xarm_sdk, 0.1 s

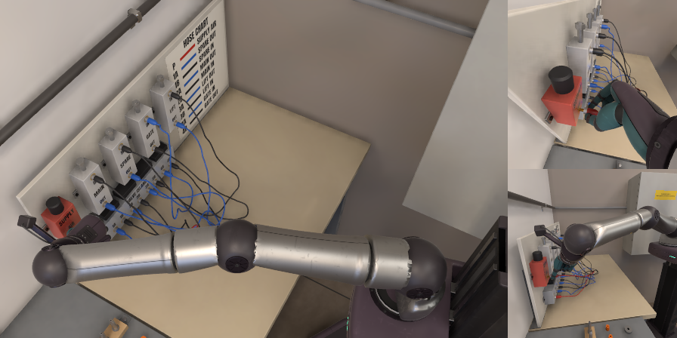R 794 43 221, 48 -20 -86, -37 -93 1, 1, tips 15 36 124, 16 59 125, 7 45 63, -10 43 56, -22 42 51. Base. Camera 245 507 1280, 16 -57 -80, -96 -27 0
arm.set_servo_cartesian([794.5, 43.0, 221.3, 179.5, -31.1, -21.4])
arm.set_gripper_position(13)
arm.move_thumb(14.9, 35.7, 124.0)
arm.move_index(15.6, 59.3, 125.2)
arm.move_middle(6.7, 45.0, 63.4)
arm.move_ring(-9.8, 42.6, 56.4)
arm.move_little(-21.7, 41.7, 51.2)
base.move(0.0, 0.0, 0.0)

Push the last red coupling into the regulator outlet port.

arm.set_servo_cartesian([797.2, 42.4, 221.5, 179.5, -31.1, -21.6])
arm.set_gripper_position(0)
arm.move_thumb(17.8, 53.0, 118.1)
arm.move_index(18.8, 40.8, 118.1)
arm.move_middle(6.7, 45.0, 63.3)
arm.move_ring(-9.9, 42.7, 56.0)
arm.move_little(-21.4, 42.1, 50.7)
